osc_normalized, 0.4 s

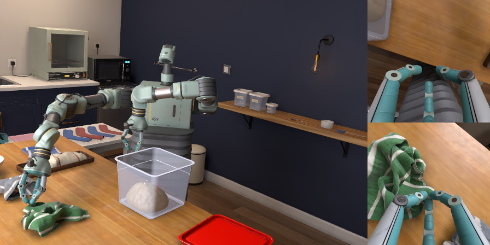R 751 -420 940, 54 -6 -84, -42 -88 -22, 6, tips 0 -12 147, 9 5 147, -10 6 147. L 373 -111 1031, 5 -6 -100, 11 -99 7, 34, tips 0 25 147, 22 -12 147, -22 -13 146. Base. Camera 1942 76 1579, -97 1 -25, -1 100 9

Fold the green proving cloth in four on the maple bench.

[-0.064, 0.007, 0.047, -0.001, -0.038, 0.000, 0.61, 0.000, -0.049, -0.002, 0.045, 0.028, -0.001, -0.041, 0.022, 0.000, 0.000, 0.000, 0.000, 0.000, 0.000, 0.000, 0.52, 0.000, 0.000, 0.000, 0.000, 0.000, 0.000, 0.000, 0.000, 0.000, 0.000, 0.000, 0.000]
